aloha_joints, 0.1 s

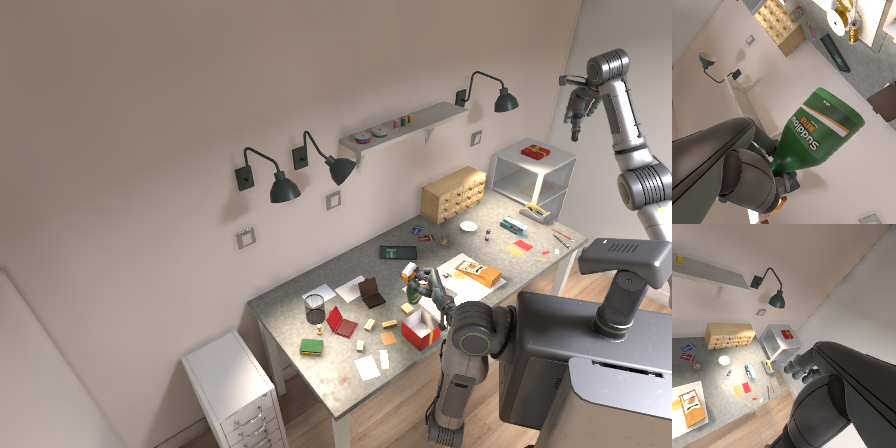R joints 119 7 37 13 -116 27, 712 38 1438, 0 0 -100, 100 0 0, 114, tips 18 -13 147, 25 124 148, 5 125 149, -15 125 145, -33 123 122. L joints -8 4 138 -65 -53 -41, 447 498 950, 8 99 12, -99 10 -13, 0, tips 17 -58 143, 28 -62 147, 4 -58 146, -12 -51 66, -26 -50 60. Torso joints 650. Camera -691 344 2020, 76 27 -59, 29 -96 -6
[-0.140, 0.068, 2.408, -1.130, -0.920, -0.718, 0.00, 0.017, -0.058, 0.143, 0.028, -0.062, 0.147, 0.004, -0.058, 0.146, -0.012, -0.051, 0.066, -0.026, -0.050, 0.060, 2.085, 0.118, 0.653, 0.229, -2.019, 0.467, 1.00, 0.018, -0.013, 0.147, 0.025, 0.124, 0.148, 0.005, 0.125, 0.149, -0.015, 0.125, 0.145, -0.033, 0.123, 0.122, 0.650]

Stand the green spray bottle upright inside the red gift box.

[-0.284, -0.006, 2.462, -0.989, -0.657, -0.764, 0.00, 0.021, -0.084, 0.129, 0.023, -0.039, 0.134, 0.006, -0.047, 0.139, -0.013, -0.051, 0.067, -0.026, -0.049, 0.061, 2.084, 0.117, 0.655, 0.228, -2.018, 0.468, 1.00, 0.018, -0.013, 0.147, 0.025, 0.124, 0.148, 0.005, 0.125, 0.149, -0.015, 0.125, 0.145, -0.033, 0.123, 0.122, 0.650]
